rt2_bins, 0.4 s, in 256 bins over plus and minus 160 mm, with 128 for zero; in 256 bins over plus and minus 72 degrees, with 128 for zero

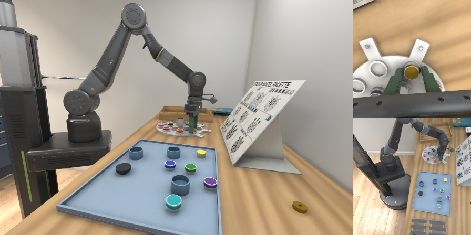R 548 -179 31, 0 0 -100, -68 -73 0, 39. Camera 228 -847 249, 32 92 -22, 95 -32 5

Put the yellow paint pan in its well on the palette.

0 122 108 148 128 128 128 165
